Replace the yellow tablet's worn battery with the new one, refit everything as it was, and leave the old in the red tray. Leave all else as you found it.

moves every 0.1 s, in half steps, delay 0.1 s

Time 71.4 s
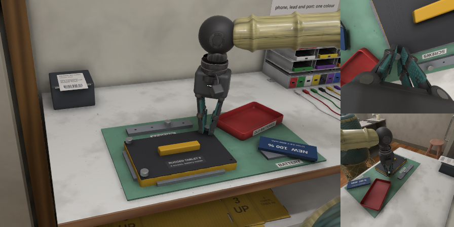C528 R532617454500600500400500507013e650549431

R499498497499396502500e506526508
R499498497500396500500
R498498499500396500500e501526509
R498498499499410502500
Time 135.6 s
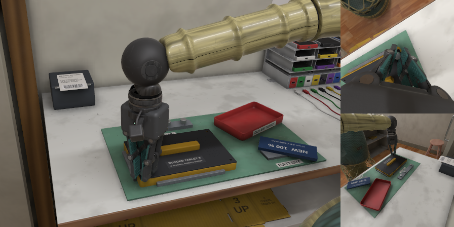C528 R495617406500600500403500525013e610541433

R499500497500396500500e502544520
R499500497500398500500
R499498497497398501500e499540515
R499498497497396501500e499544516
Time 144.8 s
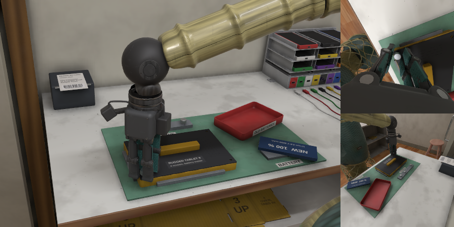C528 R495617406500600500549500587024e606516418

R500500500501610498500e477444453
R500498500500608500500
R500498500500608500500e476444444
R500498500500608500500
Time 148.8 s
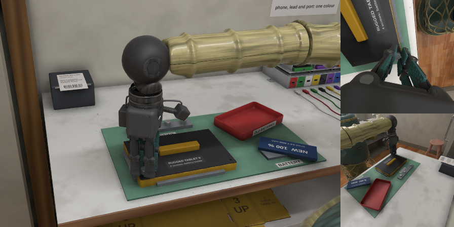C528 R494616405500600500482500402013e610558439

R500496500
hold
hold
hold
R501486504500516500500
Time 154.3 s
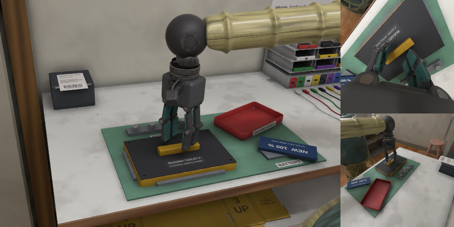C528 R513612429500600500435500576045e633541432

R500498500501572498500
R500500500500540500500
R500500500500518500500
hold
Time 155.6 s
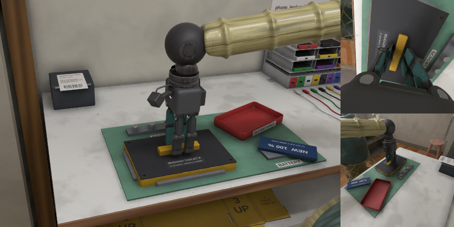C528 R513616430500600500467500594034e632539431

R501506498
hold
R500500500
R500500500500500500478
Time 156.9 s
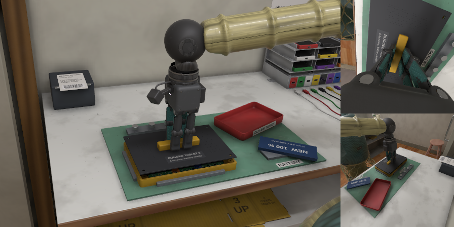C528 R513612432500600500467500594019e631538431

R479480577e479506506
R475492591e472514510
R475498597e467518512
R475500597e465518512
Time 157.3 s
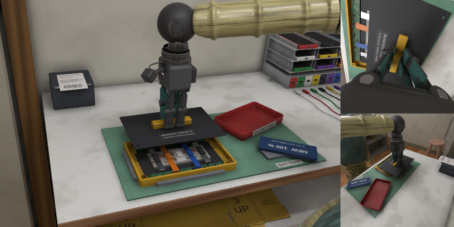C528 R508610452500600499467501594019e626541433

R474500594e461518510
R475500595e458520512
R475500597e455520510
R475500597e449520509
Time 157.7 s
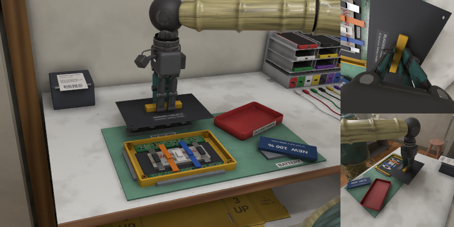C528 R503610473500600499467501594019e616546435

R473502596e445522507
R476506593e443526507
R480522582e447530508
R483538564e458534507
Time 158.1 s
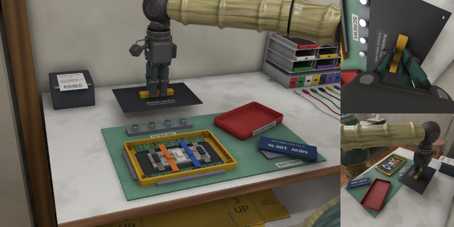C528 R498612493500600499467501594019e603552437

R488548536
R495548515
R499534504
R500520500
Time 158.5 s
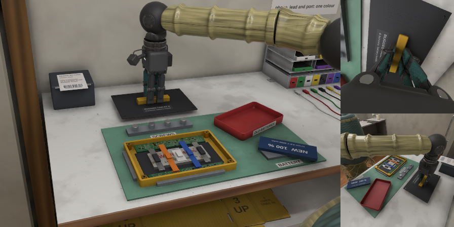C528 R496622498500600500467500594019e600557438

R499510497
hold
hold
R500502500
R500502500500500500514
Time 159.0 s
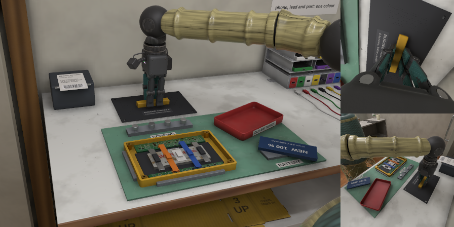C528 R496623498500600500467500594019e600558439

hold
hold
R500500500
hold
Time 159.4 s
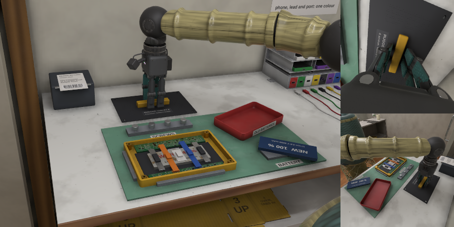C528 R496623498500600500467500594034e600558439

hold
R501482498
R500464494500500500508e503488497
R499450470e515476494
R500452441e526464492
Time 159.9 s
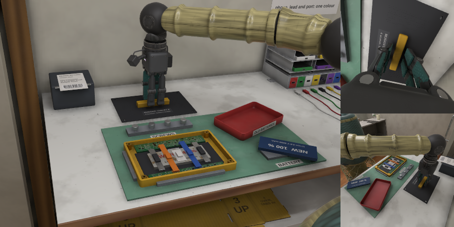C528 R496618497500600500467500595042e601555438

R501466414e537464491
R502486398e540470492
R502498391e539474491
R502500389e532476492
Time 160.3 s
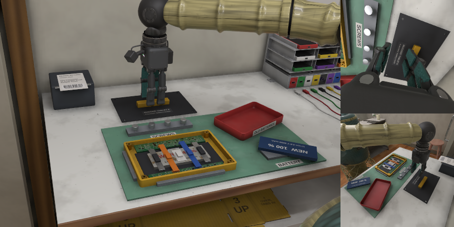C528 R496612477500600501467499594042e610547436

R500498389e524476491
R500498389e520478492
R500500389e514478490
R500502389e509478490
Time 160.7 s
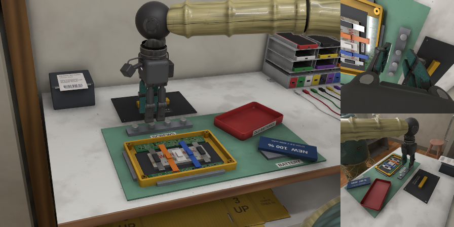C528 R496612453500600501467499594042e615542433

R499500394e505480491
R500500401e501482492
R501504418e498486493
R499506437e493492496
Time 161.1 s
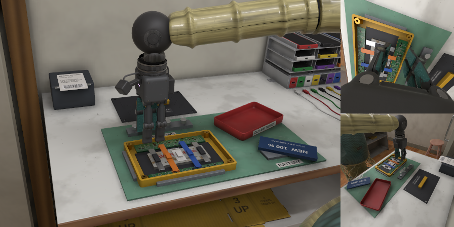C528 R497612431500600501467499594042e615537431

R497512457
R500512475
R501508490
hold
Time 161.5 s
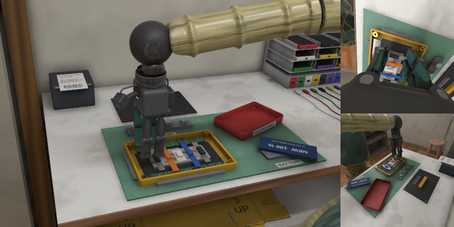C528 R496614423500600500467500594042e614536431

hold
hold
hold
R501512498
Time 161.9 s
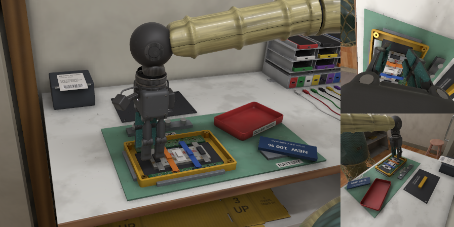C528 R496615423500600500467500594042e614537431

R503524499
R502526501
R502518501
R502508501
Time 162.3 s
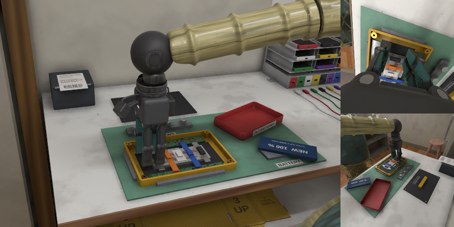C528 R497620423500600500467500594042e614538432

hold
hold
R498500499500500500481
hold
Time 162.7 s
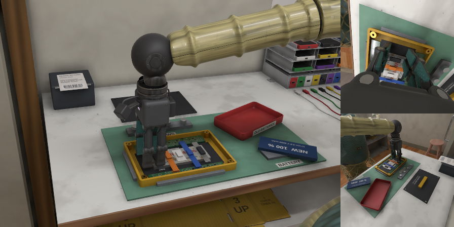C528 R497620423500600500467500594040e614538432

hold
R500498500
hold
R500498500500500500492
hold
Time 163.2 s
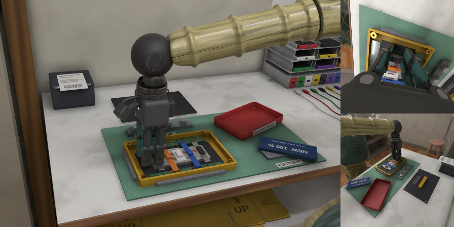C528 R497620423500600500467500594029e614538432

hold
hold
hold
R501502498e499508504
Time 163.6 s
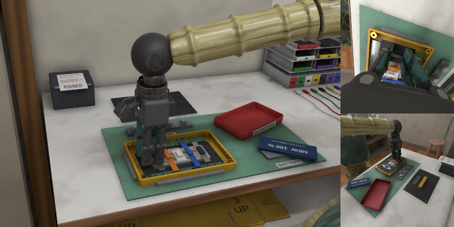C528 R497620423500600500467500594029e614538432

hold
hold
hold
R498494499
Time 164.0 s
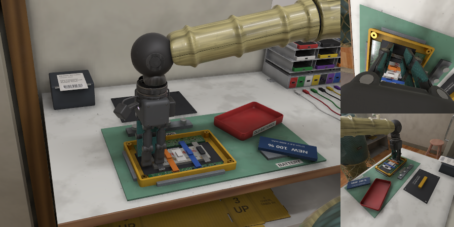C528 R497620423500600500467500594029e614539432

R498486499
hold
hold
R500500500
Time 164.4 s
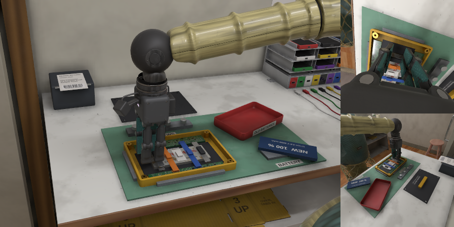C528 R497618423500600500467500594029e614538432

hold
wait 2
R500498500
hold
hold
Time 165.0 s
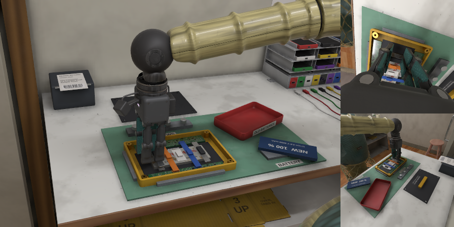C528 R497618423500600500467500594029e614538432

hold
R491488503
R477478505
R451480509e454498498
R425490516e431506499
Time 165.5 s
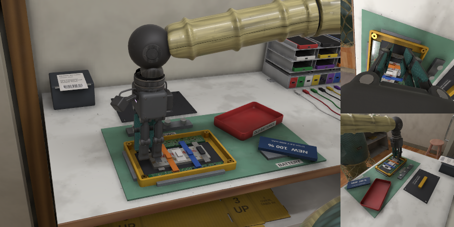C528 R493615424500600500467500594029e609537431

R414502518e418510499
R419510518e421514497
R441526512e443520500
R468540507e467522504
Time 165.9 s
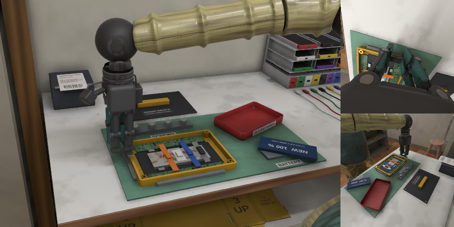C528 R476616428501600499467501594029e593540431

R489536503e487518506
R498526499
R500514500
hold
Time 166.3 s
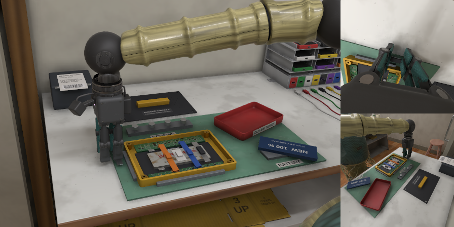C528 R473623428500600500467500594029e591543432

hold
R500498500500500500510
hold
R500498500
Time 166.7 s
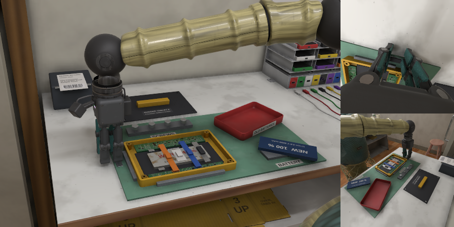C528 R473623428500600500467500594039e591543432

hold
hold
hold
R500486500
R504472499500500500495
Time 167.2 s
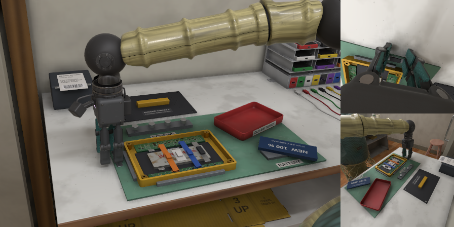C528 R473622428500600500467500594039e591542432

R522464497
R542464495e544484500
R565474494e566488503
R581488491e579488503
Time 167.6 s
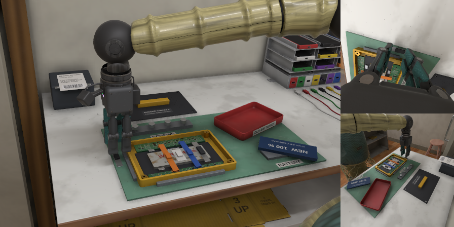C528 R482615427500600500467500594034e601539431

R581496491e577492502
R572500492e569496501
R559502494e555498499
R546500494e543498497
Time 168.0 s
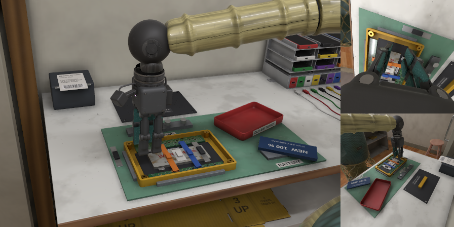C528 R498614426499600500467500594034e617537431

R531502495e528502499
R520502498e516504501
R509502499
hold
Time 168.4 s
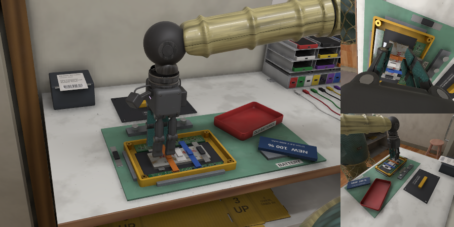C528 R503614425500600500467500594034e621538431

hold
hold
hold
R502514501500500500497
R504526501
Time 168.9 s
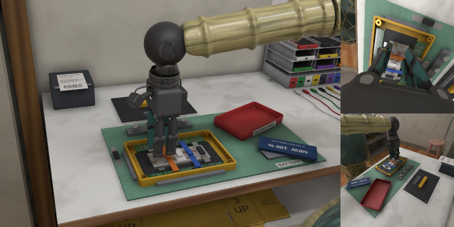C528 R503616425500600500467500594034e621538432

R504524501
R502516501
R500508500
hold
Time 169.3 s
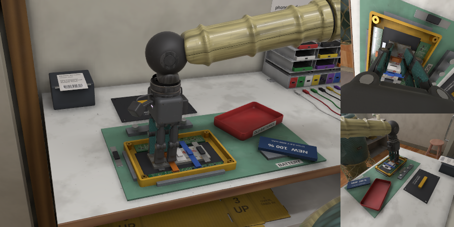C528 R504620425500600500467500594031e621539432

hold
R501498498500500500482
hold
R500500500
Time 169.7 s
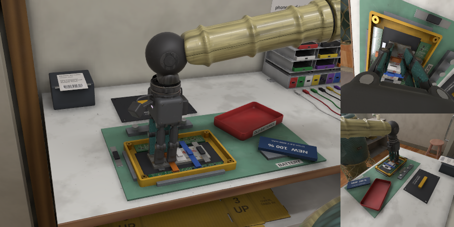C528 R504620425500600500467500594019e622539432

hold
hold
R498500499500500500492
hold
hold
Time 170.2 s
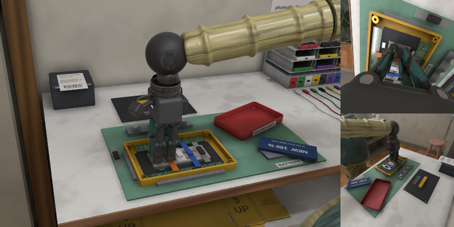C528 R504620425500600499467501594019e621539432

hold
R500492500
R500486500
R498488499
hold
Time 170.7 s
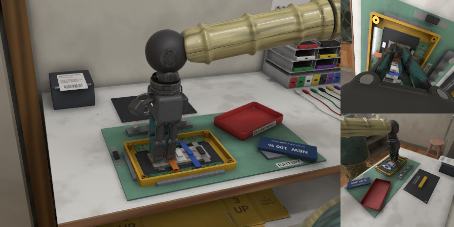C528 R504618425500600499467500594019e621538432

hold
hold
R491488501e491502501
R477478505e479498500
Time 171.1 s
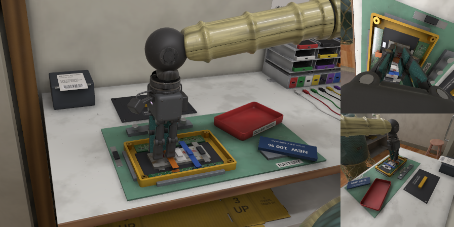C528 R503617425500600499467500594019e621538432

R450480511e452496499
R424488515e429498500
R405496520e410504500
R398500524502500501500e402510498
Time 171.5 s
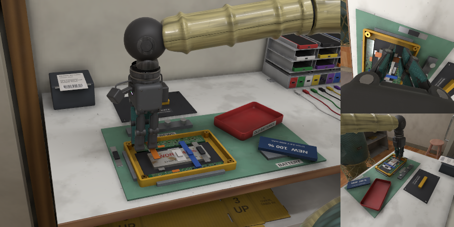C528 R488614429500600499467501594019e606538432

R396500523e401514495
R396502523e402516491
R403508521e407520489
R414516518e417526490
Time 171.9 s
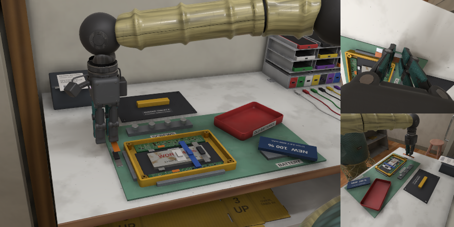C528 R465614434501600499467501594019e584542430

R441532514
R468542508
R489538503
R498524499
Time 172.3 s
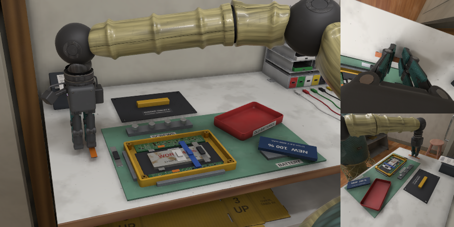C528 R457622436500600500467500594019e575547429

R501512498
hold
hold
R500500500500500500510
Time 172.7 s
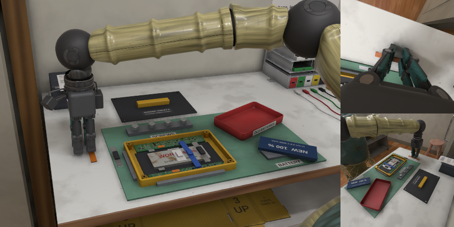C528 R457623436500600499467500594019e575547430

hold
R500500500
hold
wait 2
R500486500
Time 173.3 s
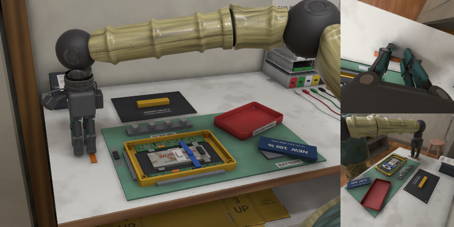C528 R457623436500600500467500594029e575547430

R504470499500500500505e507490498
R523460495e527482500
R547460492e547474503
R571470489e569474508
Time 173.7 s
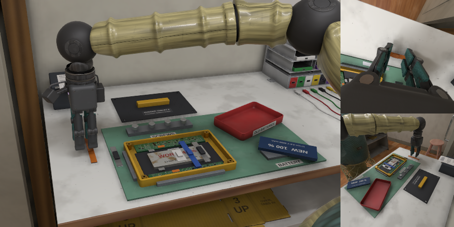C528 R460617436500600500467500594034e581543430

R587486486e585478511
R593496484e591484511
R595500485e592490509
R595500485e590492506
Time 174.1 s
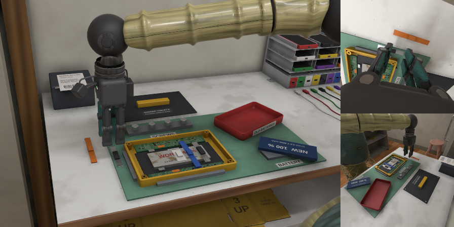C528 R479614432499600500467500594034e601539432

R593500484e590492502
R587500484e582494499
R576500487e572498498
R563502489e560498496
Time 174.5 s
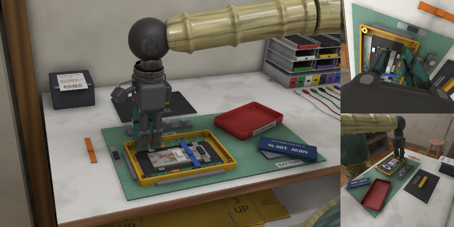C528 R499614429499600500467500594034e620538432

R549504491e547500496
R535502495e532502498
R522502497
hold
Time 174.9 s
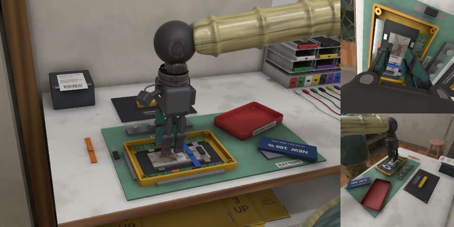C528 R509614427499600500467500594034e628538431

hold
hold
hold
hold
R502512501500500500497
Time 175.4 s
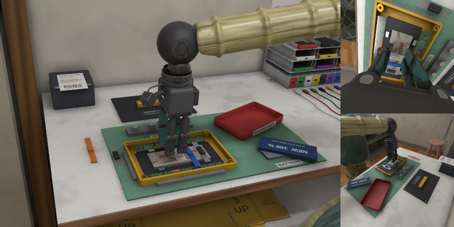C528 R510615427500600499467500594034e628538431

R504524501
R504526501
R502518501
R500508500
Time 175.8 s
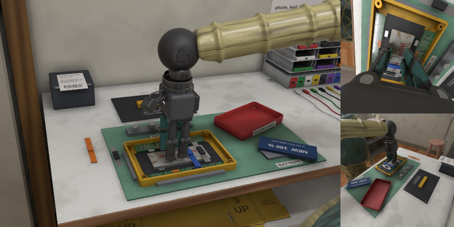C528 R510619427500600499467500594031e628540432

R500502500
R500500500500500500482
hold
hold
